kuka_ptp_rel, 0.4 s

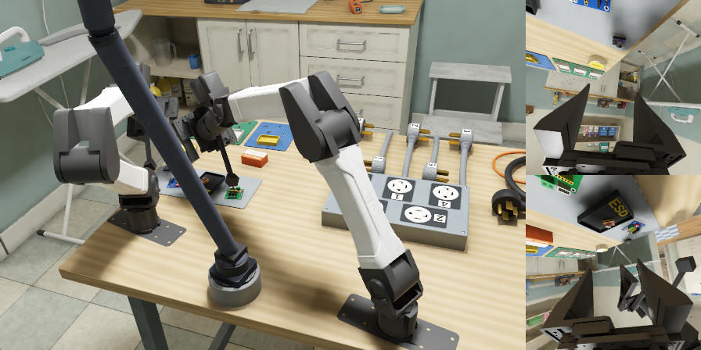R joints 72 34 77 17 92 0, 246 252 104, 28 73 -62, -94 33 -3, 75. L joints -30 -48 149 31 88 -3, 260 412 98, 66 34 -66, -45 90 2, 75. Camera -502 -434 697, 69 48 -55, 53 -85 -7

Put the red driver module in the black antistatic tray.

R: PTP_REL {A1 0.00, A2 0.00, A3 -0.01, A4 0.67, A5 0.01, A6 0.00}
